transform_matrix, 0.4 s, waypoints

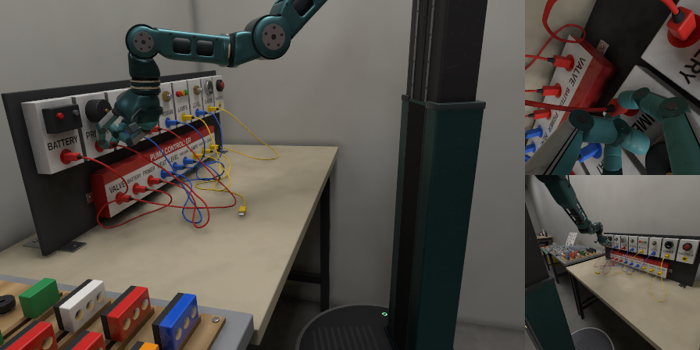R 668 147 202, 68 -20 -70, 68 -19 71, 23, tips 0 27 114, 14 8 150, -14 8 151. Base. Camera 312 962 372, 3 -95 -30, -100 -1 -5
matrix: 0.279 0.677 0.681 0.668 0.960 -0.195 -0.200 0.147 -0.003 0.709 -0.705 0.202; gripper: 0.023; thumb: 0.000 0.027 0.114; index: 0.014 0.008 0.150; middle: -0.014 0.008 0.151
base: 0.000 0.000 0.000

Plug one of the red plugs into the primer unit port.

matrix: 0.278 0.681 0.678 0.688 0.960 -0.199 -0.195 0.141 0.002 0.705 -0.709 0.202; gripper: 0.009; thumb: 0.000 0.027 0.113; index: -0.005 -0.003 0.139; middle: 0.005 -0.003 0.138
